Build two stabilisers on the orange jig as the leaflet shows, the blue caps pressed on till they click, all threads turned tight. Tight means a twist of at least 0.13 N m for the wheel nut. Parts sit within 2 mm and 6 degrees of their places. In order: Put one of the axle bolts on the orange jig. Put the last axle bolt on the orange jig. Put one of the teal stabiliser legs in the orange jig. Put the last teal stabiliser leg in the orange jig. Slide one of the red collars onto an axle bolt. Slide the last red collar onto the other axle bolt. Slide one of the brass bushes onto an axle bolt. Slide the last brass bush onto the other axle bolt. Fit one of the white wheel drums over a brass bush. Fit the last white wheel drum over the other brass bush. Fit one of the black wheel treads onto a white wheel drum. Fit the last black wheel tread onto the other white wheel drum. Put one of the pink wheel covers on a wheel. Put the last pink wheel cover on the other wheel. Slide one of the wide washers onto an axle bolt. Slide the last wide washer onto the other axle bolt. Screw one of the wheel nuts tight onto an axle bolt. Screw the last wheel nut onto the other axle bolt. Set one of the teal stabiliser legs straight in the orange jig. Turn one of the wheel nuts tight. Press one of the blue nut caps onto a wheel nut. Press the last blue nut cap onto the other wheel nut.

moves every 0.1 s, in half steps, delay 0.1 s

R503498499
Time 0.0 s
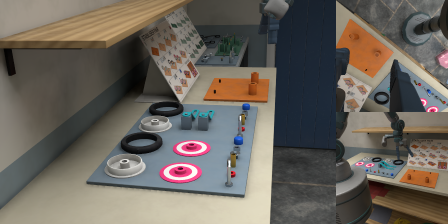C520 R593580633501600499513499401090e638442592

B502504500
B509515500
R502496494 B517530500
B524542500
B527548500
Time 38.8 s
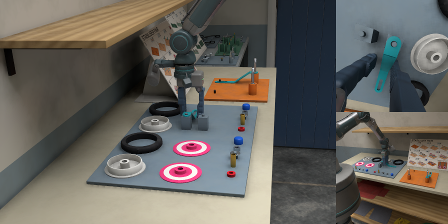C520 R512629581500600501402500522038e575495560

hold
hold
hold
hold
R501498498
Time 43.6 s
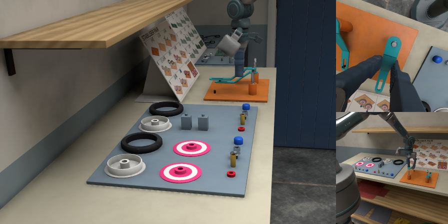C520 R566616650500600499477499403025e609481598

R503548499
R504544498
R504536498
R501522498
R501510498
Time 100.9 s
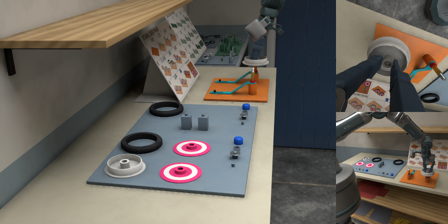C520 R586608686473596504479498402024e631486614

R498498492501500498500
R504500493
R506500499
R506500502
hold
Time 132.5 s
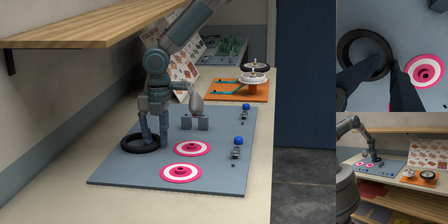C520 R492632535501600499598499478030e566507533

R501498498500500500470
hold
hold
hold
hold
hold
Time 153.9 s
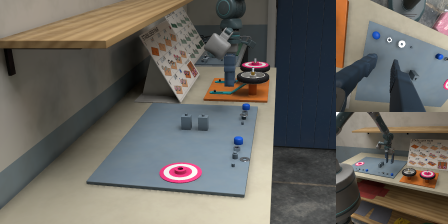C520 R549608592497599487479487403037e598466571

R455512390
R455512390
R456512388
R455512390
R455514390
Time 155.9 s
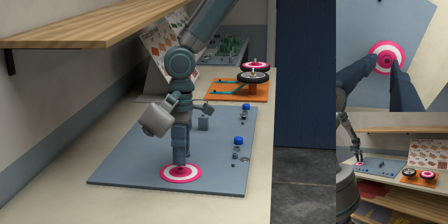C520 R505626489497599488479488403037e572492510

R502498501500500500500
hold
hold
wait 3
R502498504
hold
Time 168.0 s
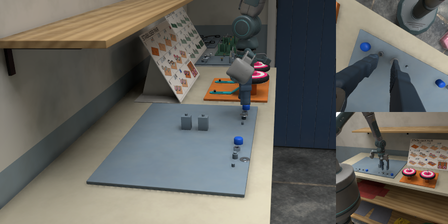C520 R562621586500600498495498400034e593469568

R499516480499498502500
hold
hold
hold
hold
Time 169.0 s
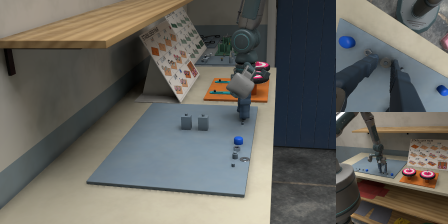C520 R560631580500600498498498400034e588475567

hold
hold
R501496498500500500490
hold
hold
hold
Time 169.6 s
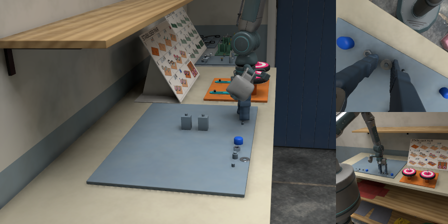C520 R561632580500600498498498400034e587477568

hold
hold
R503484499
R503468502
R506452513
R513446532
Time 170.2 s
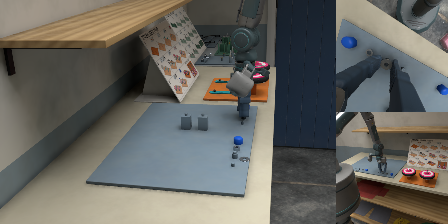C520 R561628580500600498498498400027e589474567

R519440562
R526440586
R530444601
R533450604
R533456607
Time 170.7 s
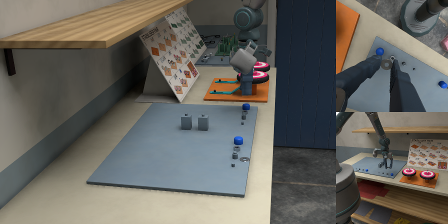C520 R565616597499600498498498400027e600465574

R532460609
R532464609
R532464609
R534468610
R533470612
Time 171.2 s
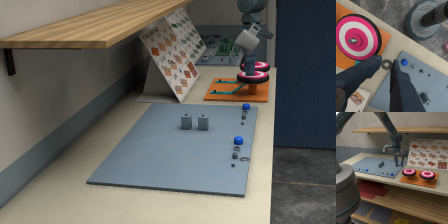C520 R572607624499600497498497400027e611464585

R534474613
R534478613
R534480613
R533484612
R533490612
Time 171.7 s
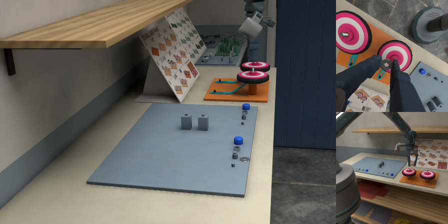C520 R580600656499600497498497400027e619470597

R534498610
R533512604
R530522593
R521532563
R512534534
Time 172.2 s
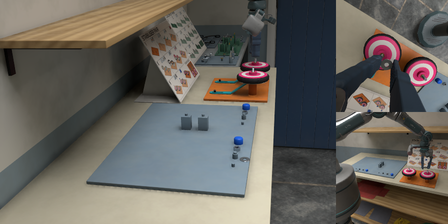C520 R587602680499600497498497400027e624485610

R505522510
R503508499
hold
hold
hold
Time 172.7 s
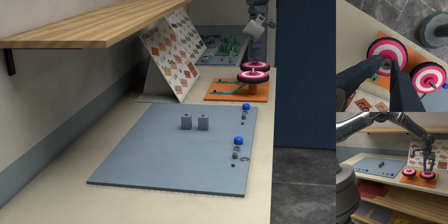C520 R588608684499600498498498400027e624491613

R501500498
R502504497
R502506497
R504506498
hold
hold
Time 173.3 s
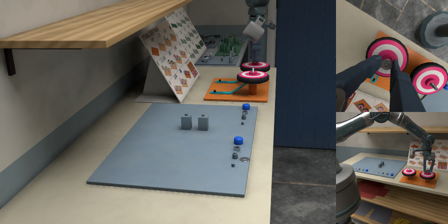C520 R588609684499600498498498400027e624492613

hold
R502500497488500500500
R500504496478500500500
R501506498483500501500
R501500498492500502507
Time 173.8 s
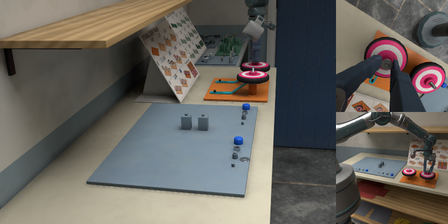C520 R588609684499600493498493400027e624497616

R503494495
R503496495
hold
hold
hold
hold
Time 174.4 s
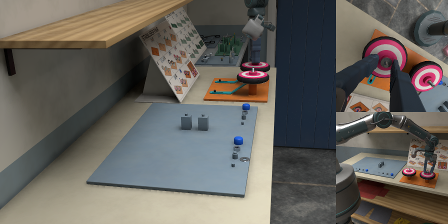C520 R588610684499599487498487401034e625500616

R502482497
R500468488
R492456461503500499500
R483458427
R474468397
R472482384502500501500
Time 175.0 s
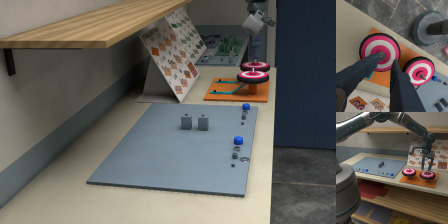C520 R586604677499599488498488401034e624489612

R471494379
R470498381
R470502381500500500500
R470502381
R471504379500500500500
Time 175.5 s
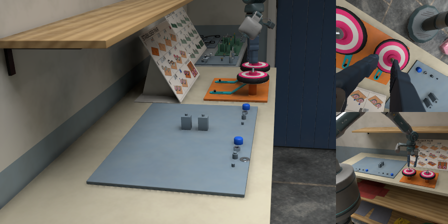C520 R579602648499600490498490401034e618471598

R471506379502500501500
R471508379
R471508379500500500500
R470508381500500500500
R470510381
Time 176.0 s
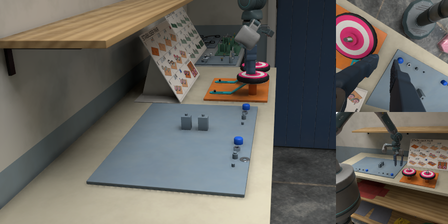C520 R571604618499600492497492400034e611462583

R472510382502500501500
R473512380
R471512379502500501500
R470514381
R470514381500500500500
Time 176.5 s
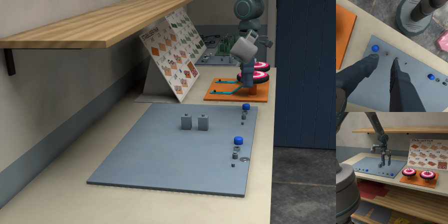C520 R565608591499600494497494400034e603459568

R470514381500500500500
R470514381502500501500
R470516381
R470518381
R470520381500500500500
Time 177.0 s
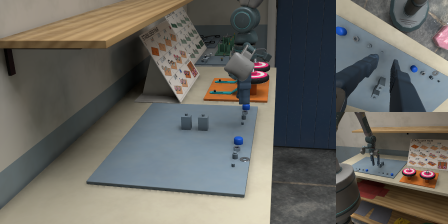C520 R556612559500600497497497400034e593460550

R470520381
R470520381502500501500
R471522383
R471524383
R472528389
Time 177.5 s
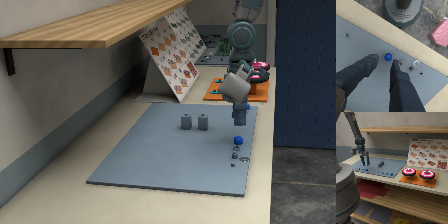C520 R549618530500600499497499400034e586465530

R472530399502500501500
R481530423
R488524449
R495514478
hold
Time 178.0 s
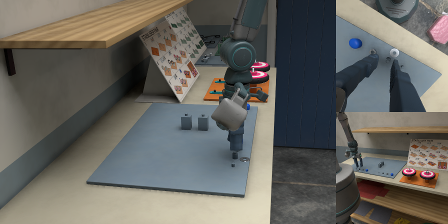C520 R543626508500600501497501400034e581473514

hold
hold
hold
hold
R502498501
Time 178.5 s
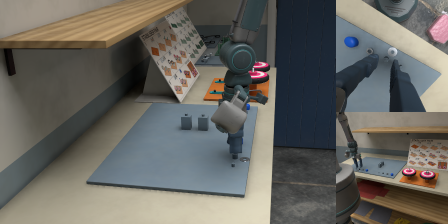C520 R543626507500600500497500400034e580474514

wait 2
R505494503500470500510
R507492504500440500500
R508490505500422500500
R508494505500422500500
R508496505500422500500
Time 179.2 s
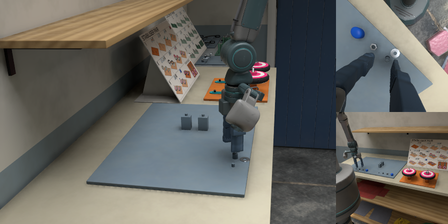C520 R544625508500600499530499404044e581473514

R509498504500422500500
R511496505500422500500
R511496505500422500500
R510496507500422500500
R508498505500420500500
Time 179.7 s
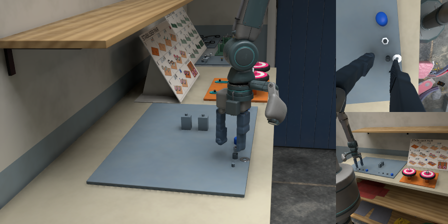C520 R546625509500600499583499445044e581472515

R508498505500420500500
R508498505500422500500
R510498507502422501500
R510498507502422501500
R509498504502422501500
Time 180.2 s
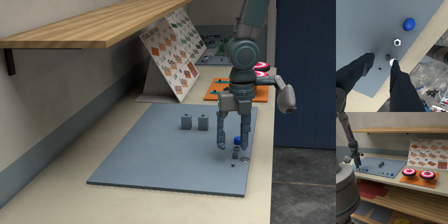C520 R547625510501600498600499503044e582472516

R508498505500422500500
R509498504500422500500
R510498507502422501500
R509500504502422501500
R511502505502422501500
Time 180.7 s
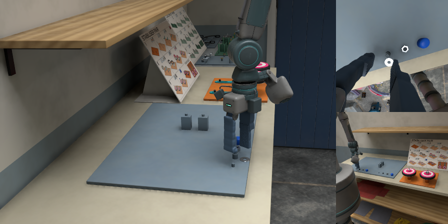C520 R549625511501600499571500571044e582471517

R508504505502424501500
R508504505502430501500
R505502503500454500500
hold
hold
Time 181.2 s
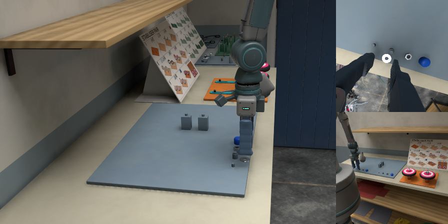C520 R551626512501600500519500598044e582471517

hold
R503512499
R504526498
R504532498
R502524497
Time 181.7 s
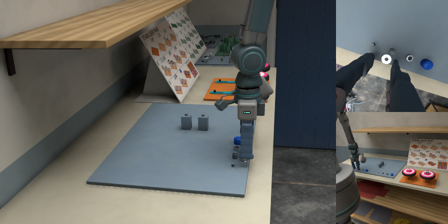C520 R551630512501600500518500598044e580474516

R499512483
R496504469
R493498460
R494496458
R494496458
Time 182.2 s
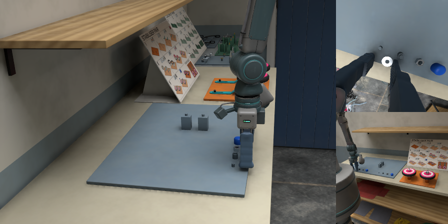C520 R550633506501600500518500598044e579477512

R494498458
R493498460
R493498460
R493498460
R494498458
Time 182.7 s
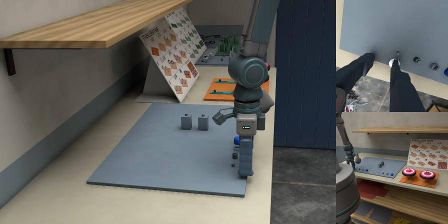C520 R548633496501600500518499598044e580478505

R494498458
R494498458
R493498460
R493498460
R493498460
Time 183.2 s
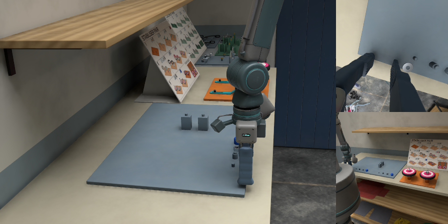C520 R546633485501600501518499598044e581480498

R494498461
R494498461
R495498463
R495498471
R496496481
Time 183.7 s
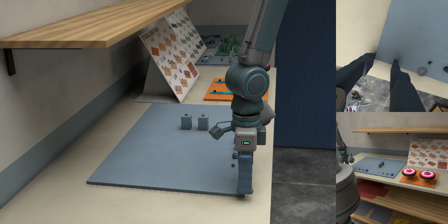C520 R544633476501600501518499598044e582482492

R499496490
hold
hold
hold
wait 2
R503488514
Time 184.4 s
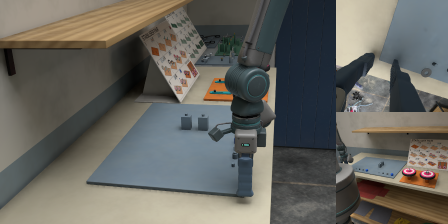C520 R544633473501600500518499598044e582483491

R506480528
R511480553
R517490573
R516496586
R516498586
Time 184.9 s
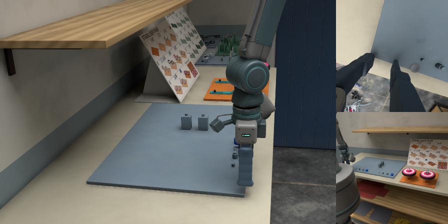C520 R546630482501600500518500598044e582478496

R516498579503500499500
R516498567
R511504545
R507512526
R505514510
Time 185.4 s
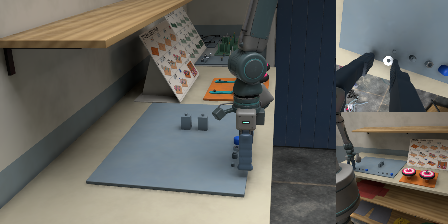C520 R549630499501600501518499598044e580476507

R502510504
R502502501500502500500
R502500501
hold
hold
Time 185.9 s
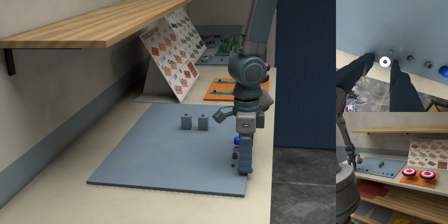C520 R549633501501600501519499598044e579478508

hold
R502498494
R499498487
R497498479
R495498475
R495498468
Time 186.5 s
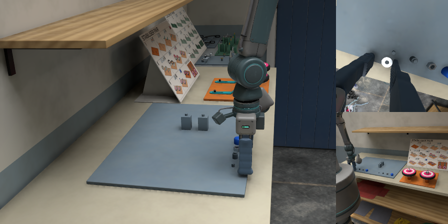C520 R548633499501600501518499598044e579479506

R494498465
R495498463
R495498463
R495498463
R494498465
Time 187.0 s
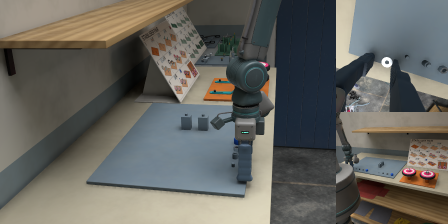C520 R547633490501600501519499598044e580480500

R492498464
R494498465
R494498465
R494498465
R494498465
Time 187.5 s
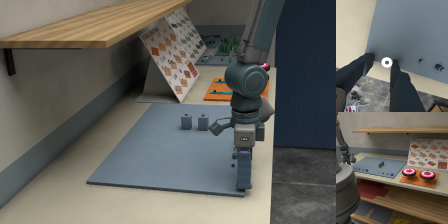C520 R545633481501600501519499598044e581481495

R494498465
R495498471
R497498479
R499498490
hold
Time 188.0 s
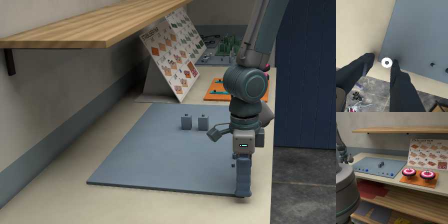C520 R543633473501600501519498598044e582483490

R502498501
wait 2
R501498498
R500498493
R499498490
R498498489
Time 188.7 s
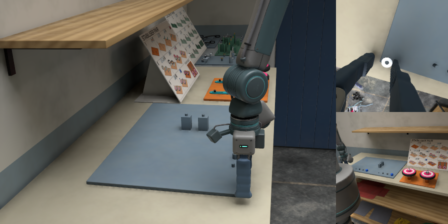C520 R543633472501600501519499598044e582484490

R498498489
R499498490
R502498494
hold
hold
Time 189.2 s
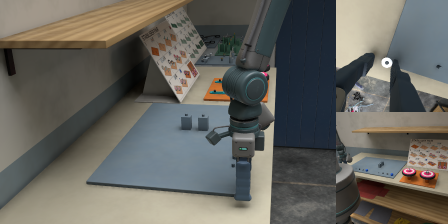C520 R542633469501600501519499598044e582484488

R501496503
R501488506
R503480507500504500489
R502476504500526500500
R502482501500550500500
R499488497500568500500
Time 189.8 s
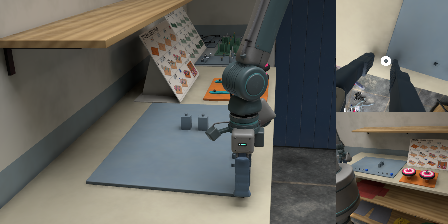C520 R542630469501600501525499597043e583482489

R498492496500574500500
R499494494498576499500
R500496496497576501500
R499496497499576502500
R499496497500576500500
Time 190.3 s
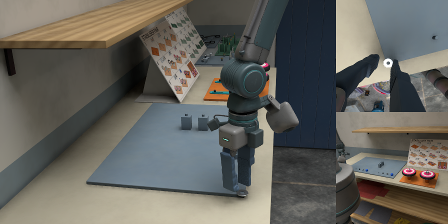C520 R542629468502600500577499564033e584481489

R498496496498576499500
R500496496498576499500
R499496497499576502500
R500496496499576502500
R498496496500576500500
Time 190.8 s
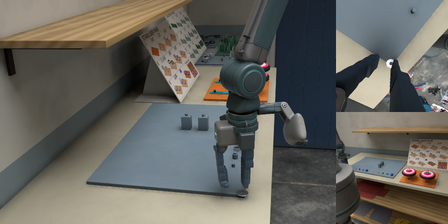C520 R541629467501600500600499503033e584481488

R498496496498576499500
R499498497500576500500
R501498498499576502500
R500496496499576502500
R499496497499576502500
